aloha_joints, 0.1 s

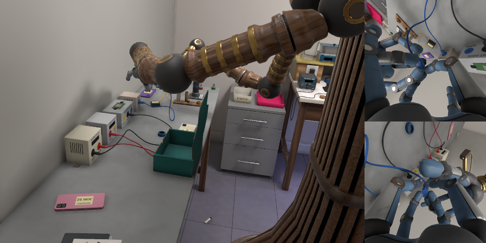R joints 84 23 -58 102 77 -87 -39, 654 -382 999, 52 70 -50, 58 14 80, 28, tips 0 -26 179, 26 1 179, 1 21 180, -21 -1 180. L joints -1 62 -79 67 86 -43 -34, 691 -389 999, 2 -77 -64, -2 64 -77, 0, tips 0 10 163, 131 1 167, 2 -7 160, -115 0 177. Torso joints 440. Base. Camera 329 1040 1465, 13 -90 -42, -98 -17 5
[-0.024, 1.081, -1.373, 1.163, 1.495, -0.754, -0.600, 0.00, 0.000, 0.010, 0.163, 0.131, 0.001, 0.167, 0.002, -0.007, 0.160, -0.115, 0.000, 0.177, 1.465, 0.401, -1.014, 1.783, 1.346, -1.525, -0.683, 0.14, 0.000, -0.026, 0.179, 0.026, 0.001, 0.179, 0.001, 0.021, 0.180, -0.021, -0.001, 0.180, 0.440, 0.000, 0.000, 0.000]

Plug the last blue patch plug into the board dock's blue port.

[-0.025, 1.083, -1.375, 1.163, 1.490, -0.751, -0.590, 0.00, 0.000, 0.002, 0.155, 0.131, 0.000, 0.168, 0.001, -0.001, 0.157, -0.116, 0.000, 0.177, 1.466, 0.403, -1.012, 1.785, 1.348, -1.527, -0.681, 0.07, 0.000, -0.026, 0.179, 0.027, 0.001, 0.179, -0.002, 0.015, 0.177, -0.015, 0.004, 0.176, 0.440, 0.000, 0.000, 0.000]
